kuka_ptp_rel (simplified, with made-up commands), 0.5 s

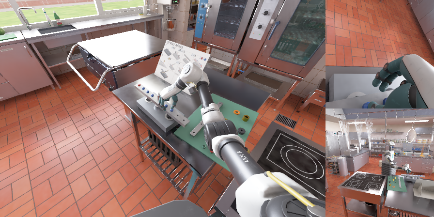R joints 51 20 52 -130 102 97, 572 -214 121, 0 0 -100, 18 98 0, 24, tips 15 27 124, 24 67 125, 7 66 125, -10 40 66, -21 39 59. Torso joints 435. Base. Head -17 44. Camera 72 -29 622, 69 -21 -69, -29 -96 0

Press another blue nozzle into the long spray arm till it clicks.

PTP_REL {A1 -1.02, A2 -0.26, A3 -0.10, A4 0.34, A5 -1.20, A6 -0.53}
GRIP(23.9)
